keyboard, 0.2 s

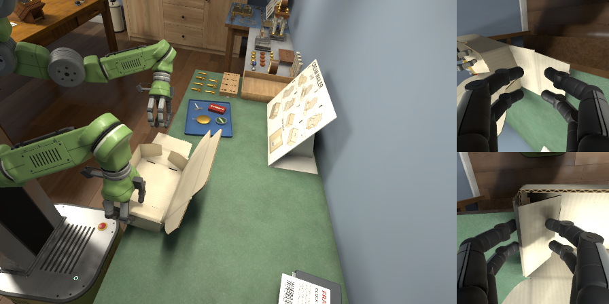R -195 593 356, 1 100 0, 14 0 99, 34, tips 19 -26 146, 18 25 146, -18 32 147, -18 -28 146. L -182 581 700, 3 74 -67, 15 66 74, 27, tips 18 23 146, 18 -20 145, -18 -21 145, -18 21 145. Base. Camera 1495, 8 70 71, 99 -12 0

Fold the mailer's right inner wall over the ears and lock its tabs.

R> d4 r20 w19 i4 l1 x34 thumb 0 25 -15 index 0 -32 -23 middle 0 -37 -20 ring 0 35 -20 L> d1 r10 s48 i12 x12 thumb 0 1 2 index 0 -4 2 middle 0 -2 2 ring 0 3 2
